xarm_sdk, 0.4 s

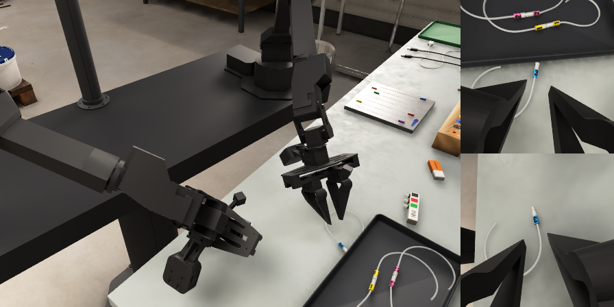R 414 -18 43, -14 55 -83, 97 24 0, 25. L 514 143 52, 56 -16 -81, -27 -96 1, 25. Camera 729 -308 572, -58 52 -63, 66 75 0
right.set_servo_cartesian([413.8, -18.1, 43.4, -180.0, -34.2, 103.9])
right.set_gripper_position(317)
left.set_servo_cartesian([513.6, 143.2, 52.0, 179.3, -35.8, -15.1])
left.set_gripper_position(321)

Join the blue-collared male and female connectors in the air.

right.set_servo_cartesian([406.0, 13.0, 22.1, -180.6, -35.1, 104.9])
right.set_gripper_position(319)
left.set_servo_cartesian([536.9, 138.8, 24.7, 180.0, -35.6, -14.2])
